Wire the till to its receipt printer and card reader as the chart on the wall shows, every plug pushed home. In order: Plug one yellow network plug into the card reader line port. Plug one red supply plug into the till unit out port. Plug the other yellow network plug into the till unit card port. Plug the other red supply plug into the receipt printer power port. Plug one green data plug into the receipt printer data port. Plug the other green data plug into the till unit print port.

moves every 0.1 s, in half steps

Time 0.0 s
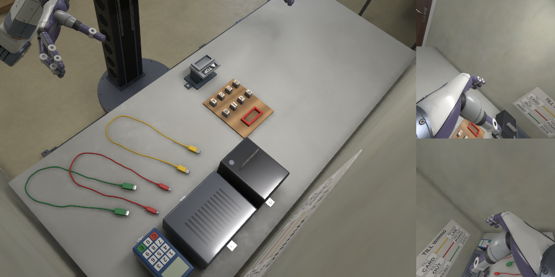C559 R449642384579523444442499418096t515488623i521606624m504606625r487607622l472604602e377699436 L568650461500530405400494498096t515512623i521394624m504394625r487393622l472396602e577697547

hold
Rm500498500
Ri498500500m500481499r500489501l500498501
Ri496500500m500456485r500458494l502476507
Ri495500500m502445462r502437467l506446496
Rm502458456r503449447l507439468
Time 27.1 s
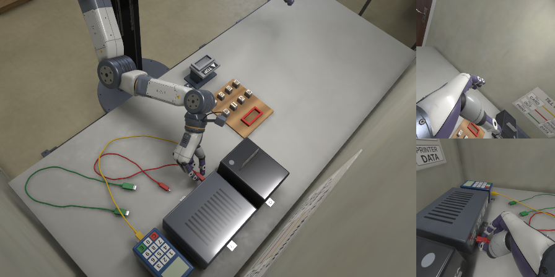C559 R523732354541582460428502430002t515533624i516557626m506545562r489543556l478542551e455717434 L568650461500530405400494498096t515512623i521394624m504394625r487393622l472396602e577697547

Rt504514495i502486495
Rt504515495i503484494
Rt504517494i504481492
R504502498502502500500t505527489i506472486m500500501r500500501l501500501
Rt505530487i504469483
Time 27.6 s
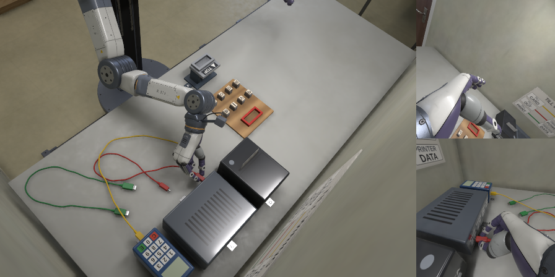C559 R523732353541582460427503431001t515535624i519556626m506545563r490543556l478542551e455717434 L568650461500530405400494498096t515512623i521394624m504394625r487393622l472396602e577697547

R508502499502500498500i502468482l501500500
Rt507530486i505469483r500501499
R506502499502500498500m500500499
hold
R508502497502502498500
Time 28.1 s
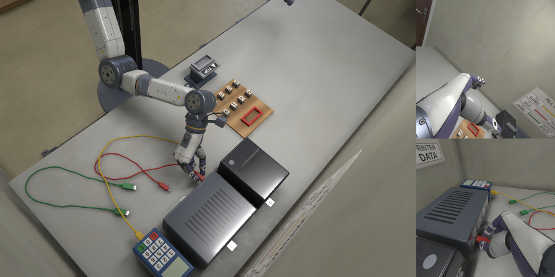C559 R524732354542582461427504432001t515535624i516556626m506545563r490543556l478542551e456717434 L568650461500530405400494498096t515512623i521394624m504394625r487393622l472396602e577697547

R510502497504502498500
R511502495504502496500
R513504494504502496500
R515504494504502496500
R517504494504502496500
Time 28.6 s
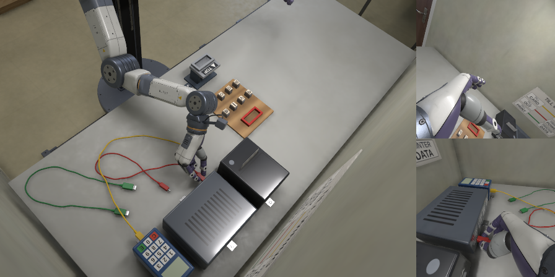C559 R525732353543582462425509434000t514536623i516557626m506545562r490543556l478542551e458716434 L568650461500530405400494498096t515512623i521394624m504394625r487393622l472396602e577697547

R517504492
R519504490502498498500t509528487i507469484
R521504490
R519502492
R519502492t505528487i507467483
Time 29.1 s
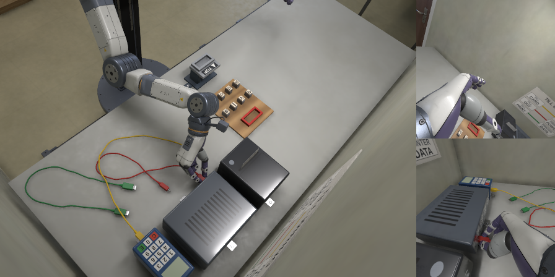C559 R526732352543582463425510435000t513536623i516557626m506545562r490543556l478542551e460714434 L567650461500530405400495498096t515512623i521394624m504394625r487393622l472396602e577697547

hold
hold
hold
R506502499t507524490i506469485
R498502504t504511496i503485495
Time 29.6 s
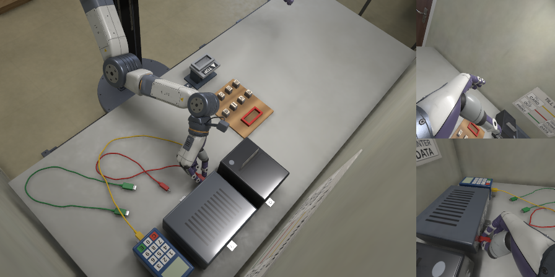C559 R526732352544582463425510434000t511537623i516558626m506545562r490543556l478542551e460714434 L568650461500530405400494498096t515512623i521394624m504394625r487393622l472396602e577697547

R498502502t499500500i500501500
R500500502t499498500i499502500
Rt499496500i499504500
R498498502t501486500i499512498m500500502r500499502l500499501
R491480509t503482501i499519498m500497505r500498506l501498505
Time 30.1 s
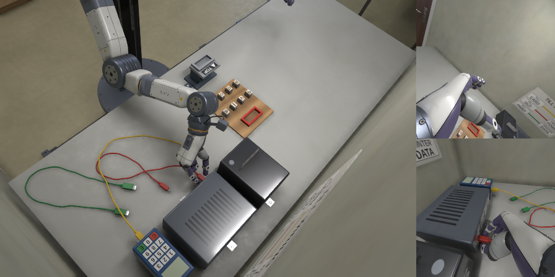C559 R526732353544582463426510434013t511528623i515567626m506545563r490543557l478541551e459715434 L568650461500530405400494498096t515512623i521394624m504394625r487393622l472396602e577697547

R482460518t504486501i500514498m500498508r500499504l500499504
R472454537496490500500i500505500m500500506r500497504l501498504
R468462556494478501500m500501506r500498504l500499504e440532505
R471478564492470501500i500498501m500500504
R477492563492466501500l500500503
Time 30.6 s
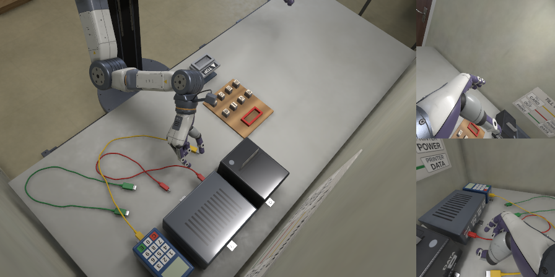C559 R519722365550580467438506422027t514518624i515576625m506544573r490539564l478539558e448721435 L568650461500530405400494498096t515512623i521394624m504394625r487393622l472396602e577697547

R479502563492466501500t501500500r500500502
R477506563490468501500m500500501
R477520561492472501500r500501501
R478538557494478499500r500501501e429524528
R485544542498486498500
